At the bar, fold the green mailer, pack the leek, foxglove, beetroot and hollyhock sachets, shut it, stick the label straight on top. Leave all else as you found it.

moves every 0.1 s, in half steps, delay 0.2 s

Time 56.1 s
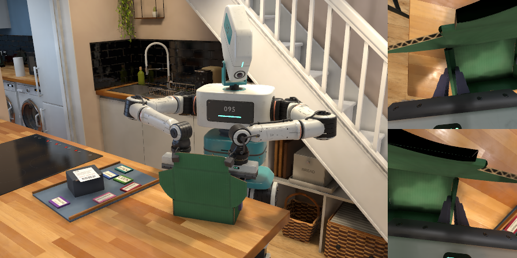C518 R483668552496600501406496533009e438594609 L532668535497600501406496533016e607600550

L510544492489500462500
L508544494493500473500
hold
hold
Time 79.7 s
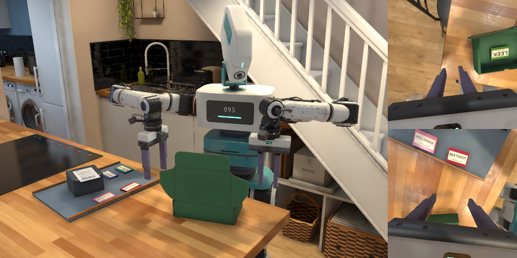C518 R457649574501600499551500586094e418587638 L557644530500600500405500533036e627590556

R403500555501512502500e479518579
R441500534e491504549
R480500511e498500514
hold
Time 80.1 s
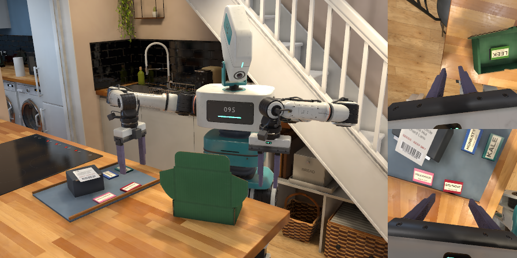C518 R434649587500600500559500581099e411592658 L557644530500600500405500533036e627590556

hold
R500500500500500500500
hold
R500522500
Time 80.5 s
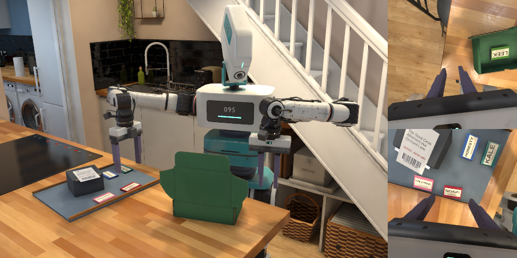C518 R431649588500600500560500580099e411592660 L557644530500600500405500533036e627590556

R500558500
R500582500500502500500
R500584500
R500570500
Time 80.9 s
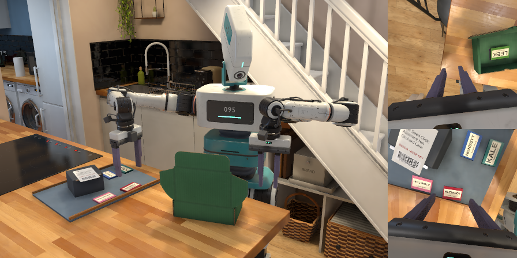C518 R431655588500600500560500580099e410594660 L557644530500600500405500533036e627590556

R500548500
R499526502500500500474
hold
R500502500
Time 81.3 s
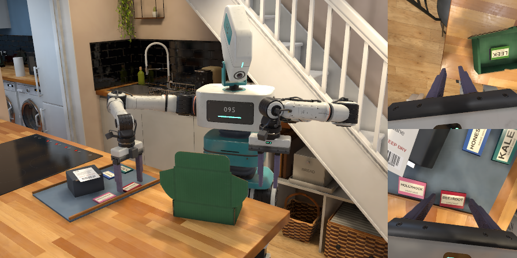C518 R431670588500600500560500580099e410599660 L557644530500600500405500533036e627590556

hold
hold
hold
R500492500
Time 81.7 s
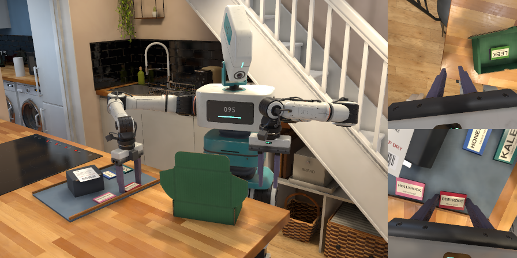C518 R431672588500600500560500580074e410599660 L557644530500600500405500533036e627590556

R500482500
R500452500500498500500e501480502
R501410498500492500500e504466501
R517398490500480500500
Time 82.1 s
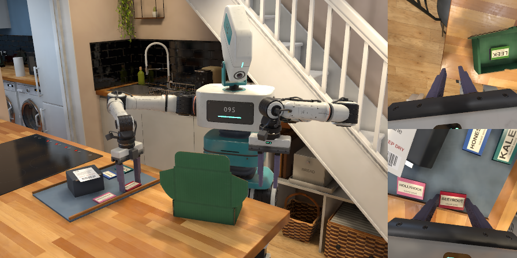C518 R431670588500600500560500580074e410599660 L557644530500600500405500533036e627590556

R544414474500462500500
R568446462500450500500
R581480453500444500500
R587502451500440500500
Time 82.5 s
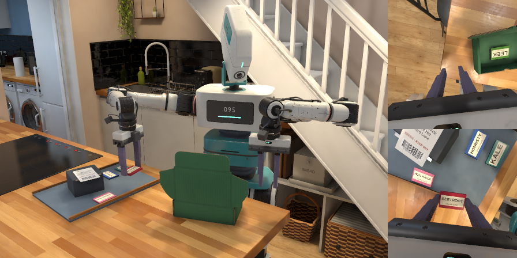C518 R436650586500600500546500589074e411591656 L557644530500600500405500533036e627590556

R590510449500438500500e531486421
R590510449500440500500e537486421
R588508449500440500500
R588508449501440498500
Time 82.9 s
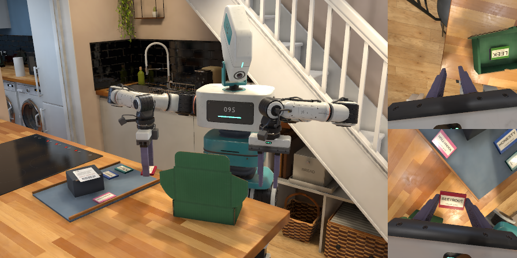C518 R455649575500600500502500600074e417587640 L557644530500600500405500533036e627590556

R588508449499440498500
R590508449498440499500
R590508449498440499500
R588508449498440499500e566502437
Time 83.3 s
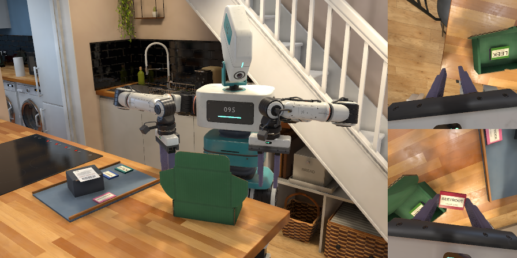C518 R474651564500600501457499590074e428587622 L557644530500600500405500533036e627590556

R588508449498440499500e574502439
R587508451500440500500e579506444 L500500500
R588508449500440500500
R568506460498454499500
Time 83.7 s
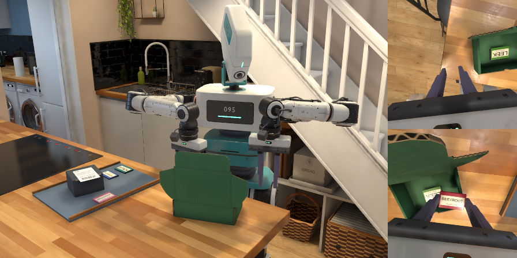C518 R494652552500600500421499561074e443588607 L557644530500600500405500533036e627590556

R531504483498478499500
hold
hold
hold
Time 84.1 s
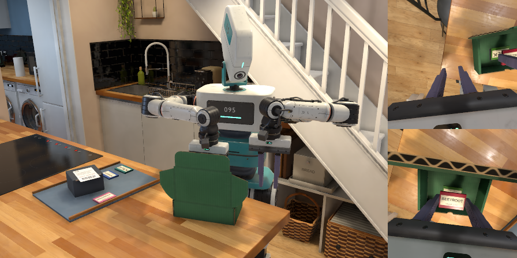C518 R509654544499600501405499532074e457589599 L558644530500600500405500533036e627590556

R500522500
R499546502
R498556501
R498552501
